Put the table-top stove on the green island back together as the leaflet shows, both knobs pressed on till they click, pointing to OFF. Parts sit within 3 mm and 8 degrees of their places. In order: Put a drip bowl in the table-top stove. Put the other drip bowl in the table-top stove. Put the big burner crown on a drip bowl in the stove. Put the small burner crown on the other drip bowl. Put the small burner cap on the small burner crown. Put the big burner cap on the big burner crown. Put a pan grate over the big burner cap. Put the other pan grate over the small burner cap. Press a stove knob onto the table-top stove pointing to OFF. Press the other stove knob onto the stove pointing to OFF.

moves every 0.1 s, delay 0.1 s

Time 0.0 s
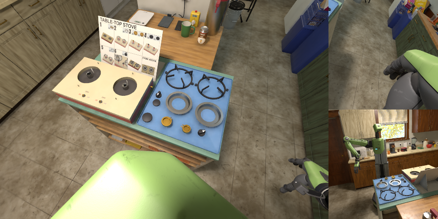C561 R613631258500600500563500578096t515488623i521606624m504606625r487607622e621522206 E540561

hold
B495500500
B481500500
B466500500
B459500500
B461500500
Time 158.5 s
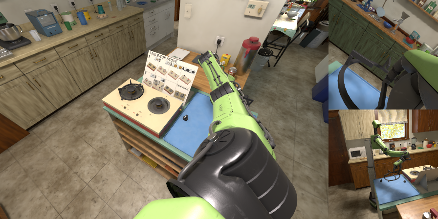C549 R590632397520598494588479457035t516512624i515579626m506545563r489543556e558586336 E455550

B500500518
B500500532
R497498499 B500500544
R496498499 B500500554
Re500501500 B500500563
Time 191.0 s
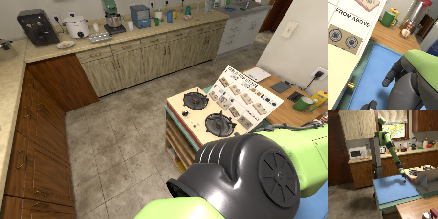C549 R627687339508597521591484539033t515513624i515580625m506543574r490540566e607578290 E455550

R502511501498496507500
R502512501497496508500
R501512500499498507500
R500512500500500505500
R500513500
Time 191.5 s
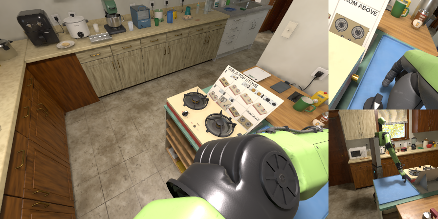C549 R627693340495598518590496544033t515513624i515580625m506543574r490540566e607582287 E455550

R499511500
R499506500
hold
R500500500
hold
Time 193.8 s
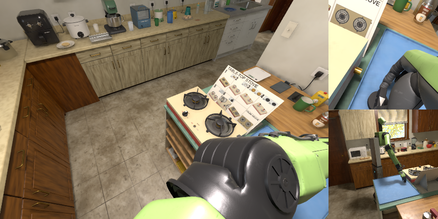C549 R627698340493598518590498543016t514525624i517569625m506543567r490540560e605587285 E455550

hold
hold
R500490500m500501498r500501499
R501482500500499500500
R507485502497494500500
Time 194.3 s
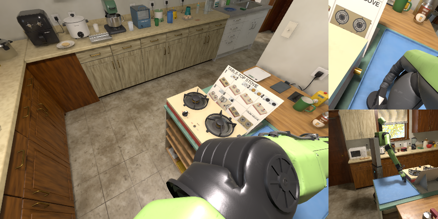C549 R627696340494598518590498543017t517525624i517569625m506544564r490542556e606585285 E455550

R513492504494488500500
R516495506493484501500
R516496507493483502500
R515494506493483502500
R512492507494483502500
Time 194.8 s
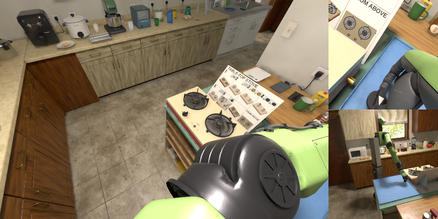C549 R633691342490599506578504562017t517525624i517569625m506544563r490542556e607579290 E455550

R511490507495482502500
R509489507495482502500
R508487507496482502500
R507486508497482502500
R505484508497482502500
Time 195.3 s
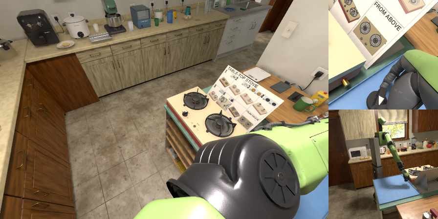C549 R639686345486599492553515583017t517525624i517569625m506544563r490542556e606577293 E455550

R504482507497482502500
R502480507498482503500
R500480508499482503500
R499479508499482503500
R497477509499482503500
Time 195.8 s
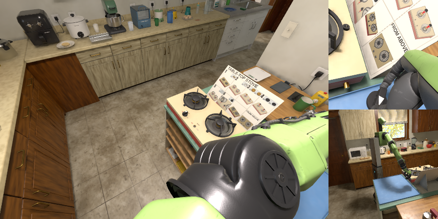C549 R641676349486597482521520596017t517525624i517569625m506544563r490542556e605576297 E455550

R495476510500482503500
R493476509500482503500
R491475510501482504500
R490474510501482504500t503534486m500501500r500501500
R489473510502482504500
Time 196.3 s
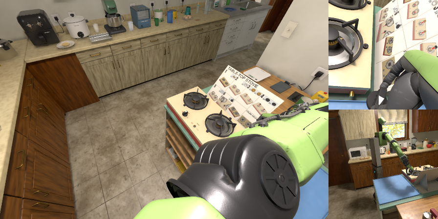C549 R638663354488597478486520597017t517525624i517569625m506544563r490542556e603574302 E455550

R487473511502482504500
R485473512502483504500
R483472512502483504500
R480472513503482504500
R478472514503482505500
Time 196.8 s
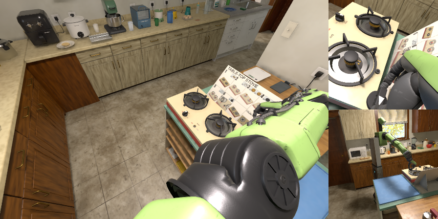C549 R631648360489597478453515587017t517525624i517569625m506545563r490543556e600571309 E455550

R477471515503483505500
R475471516503483505500
R474473516503484505500
R474476515503486504500
R477479513502488503500
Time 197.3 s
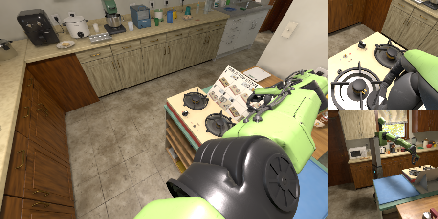C549 R618633369488597480427505568017t517525624i517569625m506545563r490543556e595566317 E455550

R479482512502490503500
R482486509502492503500
R486490506501494502500
R492494503
hold
